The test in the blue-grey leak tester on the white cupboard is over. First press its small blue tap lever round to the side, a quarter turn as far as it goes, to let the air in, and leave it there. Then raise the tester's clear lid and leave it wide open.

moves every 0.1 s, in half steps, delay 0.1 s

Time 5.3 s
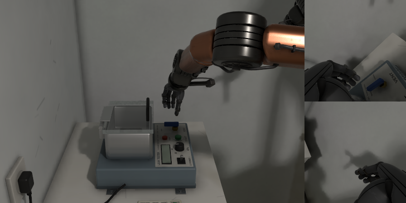C524 R607581524500600500465500594080t513490603i518589604m503590605r489590602e667487466 L523616500493600499525501403039t513486605i518434605m503434605r490434602e547538407

hold
hold
hold
L499510504500502502500
L496522511501504504500
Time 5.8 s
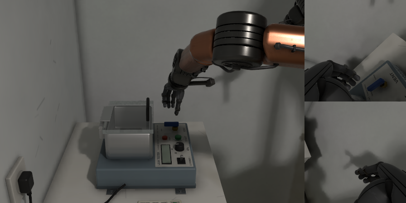C524 R607581524500600500465500594080t513490603i518589604m503590605r489590602e667487466 L523615500493600500525501403039t513486605i518434605m503434605r490434602e547538407

L491540518500504508500
L486552523500504510500
L486554521499504506500
L487546517501502504500
L490536514500502502500
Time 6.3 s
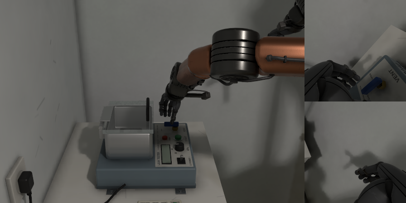C524 R607581524500600500465500594080t513490603i518589604m503590605r489590602e667487466 L519627505487599500521502402039t513486605i518434605m503434605r490434602e547547413

L491524516500500502500
L490512524500492502500
L493504530503484504500
L496498531503476504500
L500498531505470505500
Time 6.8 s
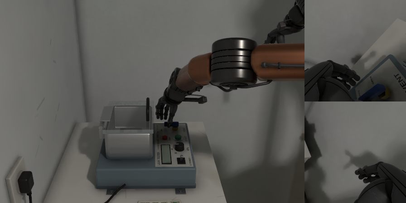C524 R607581524500600500465500594080t513490603i518589604m503590605r489590602e667487466 L517632511485599500528504404041t512488605i518434605m503434605r490434602e548553420

L508496533507466505500e509510525
L516496532507466505500t503492499
L525496526507474505500t506491499
R502500502 L532494518505482503500t509491500
L529494511t511493500
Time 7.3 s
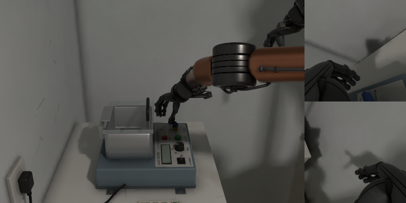C524 R607581524500600500465500594080t513490603i518589604m503590605r489590602e667487466 L518632517481598499553510415040t505488603i518434605m503434605r490434602e550556425

L524496508502496500500t512495501
Lt514498501
L518500507502500498500t515500501
Lt517501501
Lt518502501
L516500509t520503500
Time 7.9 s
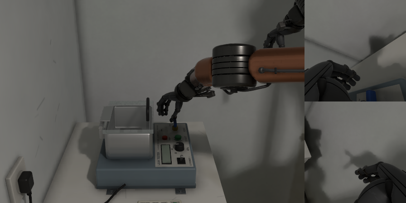C524 R606581523500600500465500594080t513490603i518589604m503590605r489590602e667487466 L520631517480598500555511417035t505482603i518434605m503434605r490434602e550557425

L506498509504496497500t521504500
L498492509507492497500t522504500
L495474505513484495500t521503500
L496456501519478494500t517504500
L502440498522474496500
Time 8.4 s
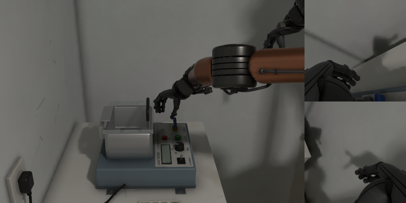C524 R607581524500600500465500594080t513490603i518589604m503590605r489590602e667487466 L518627518482598505561515423037t522484604i518434605m503434605r490434602e550557424

L502430489522470496500t495503500
R500500498 L505428485522472496500t486500501
L502432479522472496500t485499500
L499438476522472496500
L497442472522472496500
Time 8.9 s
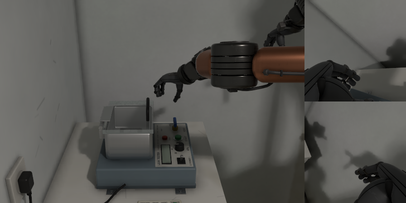C524 R607581523500600500465500594080t513490603i518589604m503590605r489590602e666487466 L519610514483596520580525445040t515487604i518434605m503434605r490434602e548552416

L492450467521474494500
L485454462521474494500
L482460459520472496500e496474468
L480466457520472496500e498470468
L477472453522472496500
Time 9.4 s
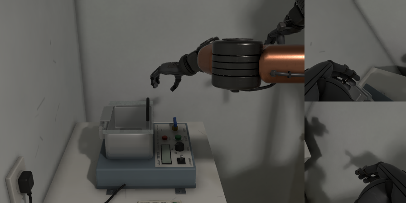C524 R607581523500600500465500594080t513490603i518589604m503590605r489590602e667487466 L515597505480592534592530473039t513487604i518434605m503434605r490434602e546548406

L476478450522474496500
L475488444522474496500
L473492442522474496500e502500457
L476500448518476497500e503490465
L481504453516480497500e502496469
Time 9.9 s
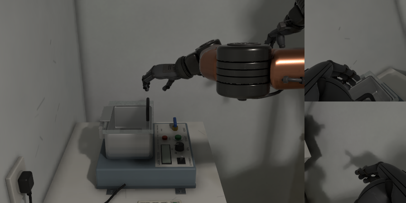C524 R607581523500600500465500594080t513490603i518589604m503590605r489590602e667487466 L508593491474585546596528502039t513487604i518434605m503434605r490434602e546547394

R500498500 L485506466511486496500
L490504478507490497500
L496502489
hold
hold
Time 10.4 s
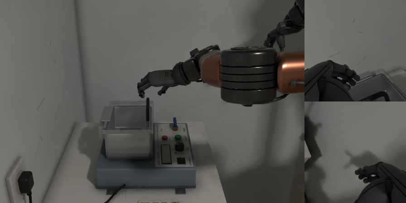C524 R607581523500600500465500594080t513490603i518589604m503590605r489590602e667487466 L505595484471582550596525514039t513487604i518434605m503434605r490434602e547548388

hold
L498512498t500495500i500505500m500505500r500505500
L495528497e499502506
L493538497i500505500m500505500r500505500e498494511
L494536499t500496500i500505500m500505500r500505500
L493532497i500505500m500505500r500505500
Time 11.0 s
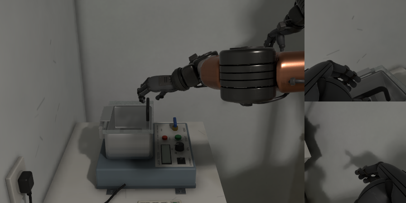C524 R607581523500600500465500594080t513490603i518589604m503590605r489590602e667487466 L504600484471582550596525514031t513482604i518439605m503439605r490438602e547548389

L495526497t500497500i500505500m500505500r500505500
L498516498t500497500i500505500m500505500r500505500
L500506500t500497500i500505500m500505500r500505500
L500502500t500497500i500505500m500505500r500505500
Lt500496500i500505500m500505500r500505500
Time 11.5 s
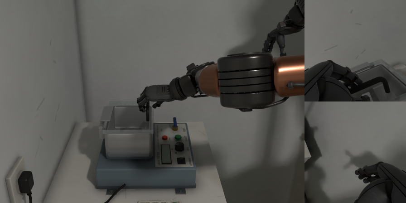C524 R607581523500600500465500594080t513490603i518589604m503590605r489590602e667487466 L503605484471582550596525514019t513478604i518446605m503446605r490446602e547551390

Li500501500m500505500r500505500
Lt499496500m500505500r500505500
Lt499496500m500505500r500506500
Lt500496500m500506499r500506500
L498494500t500496500m500501499
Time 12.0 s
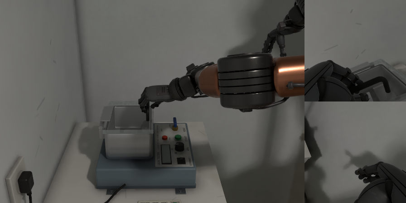C524 R607581523500600500465500594080t513490603i518589604m503590605r489590602e667487466 L502606484471582550596525514010t513473604i518448606m503453606r490453602e547551390

L494484499t500496500
L490470500500500498500t500496500r500500499
L482456499499500496500t501496499i500504499m500502499r500501499
L469446498499500494500t502486495i499509497m500506498r500502499
L457440498500500492500t503477489i499514494m501508496r501503499
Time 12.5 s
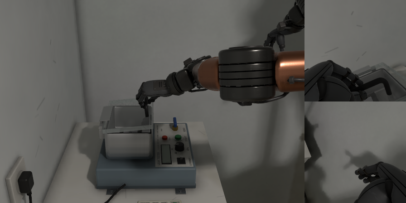C524 R607581524500600500465500594080t513490603i518589604m503590605r489590602e667487466 L500600484473583549596524514005t513469605i518449605m503454605r489457602e547547390

L449442498500500492500t503475487i499514494m501508496r501503499
L442446497499500492500t503475487i500514494r501503499
L436456498499498492500t503477488
L432462497499498492500t502478489i500515494
L430472497500500492500r500503498
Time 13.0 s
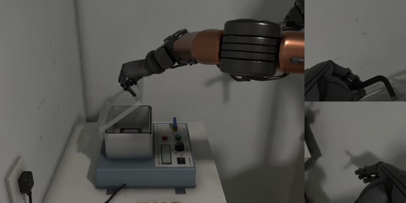C524 R607581523500600500465500594080t513490603i518589604m503590605r489590602e667487466 L487586484479584550598516513000t514465603i518451605m504457604r490459602e547536392

R500500500 L426480496500500492500
L426490496499498492500
L428496497499498492500t500480490i497516493m500505498
L436502496499498492500
L442506497499498494500
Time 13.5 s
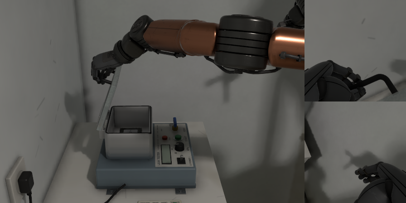C524 R607581524500600500465500594080t513490603i518589604m503590605r489590602e667487466 L468581484487586550599508513000t515464602i521452605m504459603r490459601e547538402

L455508496499500496500
L467508498500500498500
L477506498t500481491i494516492m500502499
L485504497500498500500
hold
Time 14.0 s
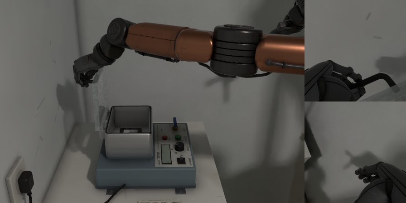C524 R607581524500600500465500594080t513490603i518589604m503590605r489590602e667487466 L457583484490586550599504513000t515463602i522453605m504461603r490461600e547544414

Lm500502500
hold
hold
L496500499t500490496i496509496m500501499
L493498497t500499500i500501500m500500499r500501500
L493490495t500502500i501498500m500498500r500498500
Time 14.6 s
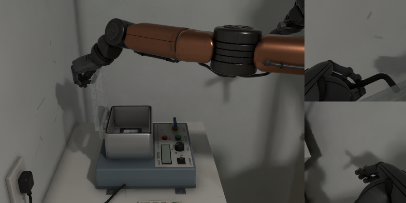C524 R607581524500600500465500594080t513490603i518589604m503590605r489590602e667487466 L456583484490586550599503514000t515463603i521453605m504461604r490461600e547545416

L493480493t500503500i502496500m500495500r500495500
L496458489500500502500t499510500i501489500m500488501r499483502
L503438485499502504500t498525500i498477500m500468501r500471501
L515412483498504509500t498536499i497473500m501462498r498470501
L538412485496506511500t499525500i497482500m500474498r501481500
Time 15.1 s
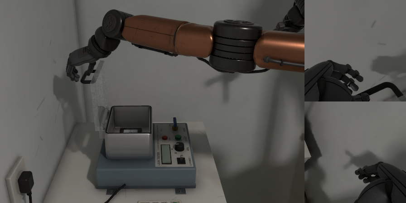C524 R606581524500600500465500594080t513490603i518589604m503590605r489590602e667487466 L456574482489587549599505513031t514481604i522436605m504440606r489439602e547542415

L562438494494508513500t499510500i497492500m500490499r500489500
L580466503493510516500m499500501
L591490505493510516500i498500500m499502501
L594508504494508513500r500499500
L584532502496508511500
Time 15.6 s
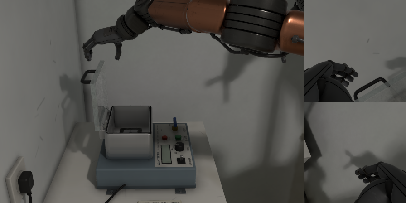C524 R607581524500600500465500594080t513490603i518589604m503590605r489590602e667487466 L474564480481588544598519505062t512498604i518424605m503423605r489423602e549527395

L568552503496508509500
L539570503497506507500
L515576503499504504500
L500560502
L498538500
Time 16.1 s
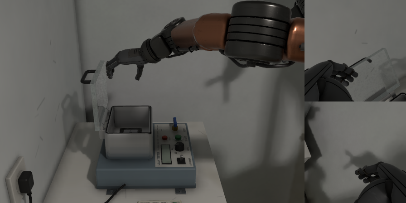C524 R607581523500600500465500594080t513490603i518589604m503590605r489590602e667487466 L486580481477587543597526500062t512498605i518424605m503423605r489423602e549530389

L498516498
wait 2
L500500500
Lt500506500i500494500m500494501r500494500
L494498501t500513499i500489500m500487501r500487500
L488496500
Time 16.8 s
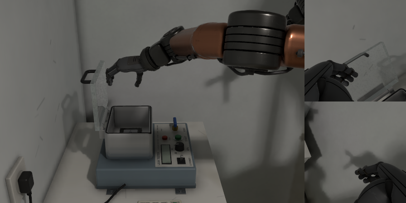C524 R607581524500600500465500594080t513490603i518589604m503590605r489590602e667487466 L485584481477587543597526500064t512499605i518423605m503422605r489422602e548533389

L480498500i500493499
L473500499
L471500499498500500500
L471502499
L475502499
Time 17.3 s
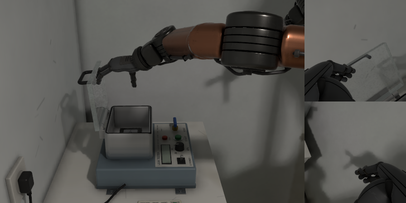C524 R607581523500600500465500594080t513490603i518589604m503590605r489590602e667487466 L479584481477588542597526500080t512511603i518411604m503410606r489411602e548534391

L480502500
L485502499
hold
L508496500
L526488499
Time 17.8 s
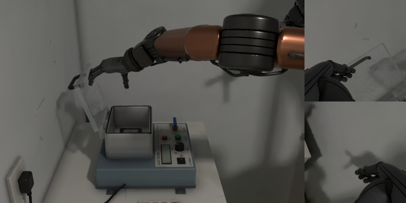C524 R607581524500600500465500594080t513490603i518589604m503590605r489590602e667487466 L474584481477588542597526500080t512511603i518411604m503410606r489411602e547536394

L552476496
L572466492
L582456491
L584454490502500500500
L575458490
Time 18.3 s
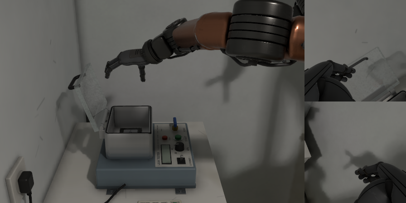C524 R607581523500600500465500594080t513490603i518589604m503590605r489590602e667487466 L489578479476588542597526500080t512511603i518411604m503410606r489411602e550528387

L563462490
L544472494
L526482497
L512492498
hold
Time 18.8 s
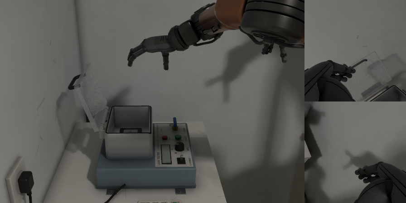C524 R607581523500600500465500594080t513490603i518589604m503590605r489590602e667487466 L504570477477587542597526500080t512511603i518411604m503410606r489411602e554518382

hold
hold
hold
hold
hold
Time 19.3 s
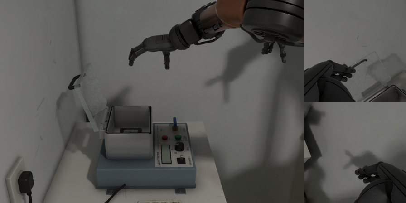C524 R607581523500600500465500594080t513490603i518589604m503590605r489590602e667487466 L504569477477588542597526500080t512511603i518411604m503410606r489411602e554518382

hold
hold
hold
hold
hold
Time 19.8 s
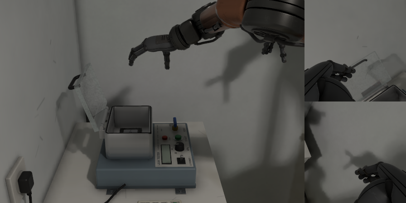C524 R607581523500600500465500594080t513490603i518589604m503590605r489590602e667487466 L504569477477588542597526500080t512511603i518411604m503410606r489411602e554518382

done
